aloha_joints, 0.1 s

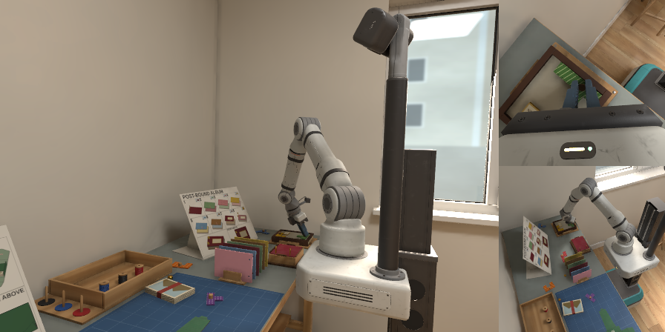R joints 54 44 108 -55 37 -50, 285 -493 860, -35 -35 -87, -69 72 -1, 12. Torso joints 534. Camera -40 1089 1277, 37 -93 -6, -93 -37 3
[0.939, 0.776, 1.876, -0.957, 0.643, -0.874, 0.11, 0.534]

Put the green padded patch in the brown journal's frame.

[0.940, 0.781, 1.877, -0.964, 0.639, -0.867, 0.00, 0.534]
